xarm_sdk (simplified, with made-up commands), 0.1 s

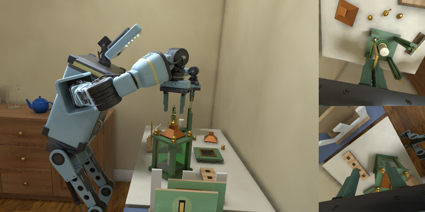R 476 -399 389, 0 0 -100, -93 36 -1, 56. L 634 371 275, 0 0 -100, -100 0 0, 4. Base. Camera 439 -1313 622, -2 97 -24, 100 4 5
right.set_servo_cartesian([476.1, -398.6, 388.8, -179.7, -0.1, -111.1])
right.set_gripper_position(434)
left.set_servo_cartesian([633.8, 370.9, 275.3, -180.0, 0.0, -89.8])
left.set_gripper_position(28)
base.move(0.0, 0.0, 0.0)

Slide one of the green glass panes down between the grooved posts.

right.set_servo_cartesian([476.0, -398.6, 388.9, -179.7, -0.1, -111.1])
left.set_servo_cartesian([633.8, 371.0, 235.3, -180.0, -0.5, -89.9])
left.set_gripper_position(0)
base.move(0.1, -0.1, 0.0)
